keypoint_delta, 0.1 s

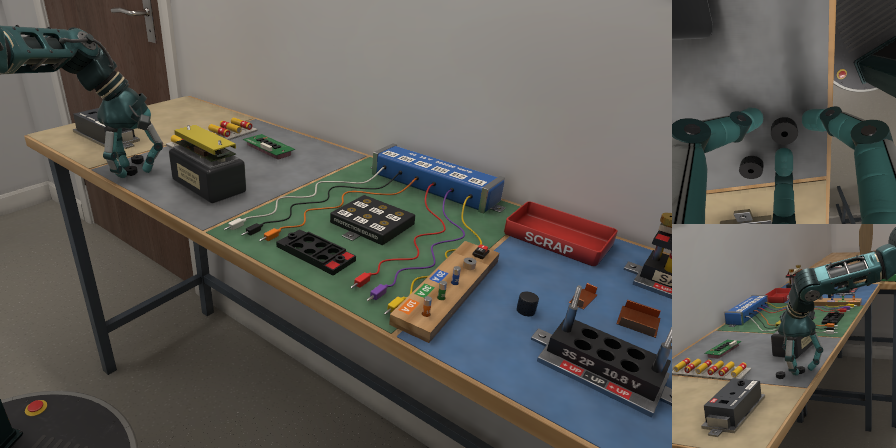R -417 452 1029, -4 100 -1, -98 -4 -22, 41, tips 0 -31 153, 24 14 152, -24 14 152. Base. Camera 1272, 1 49 87, 100 -2 0

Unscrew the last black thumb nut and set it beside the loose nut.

R498466500528501512476499489t500485500i514509500m486509500 B500500500
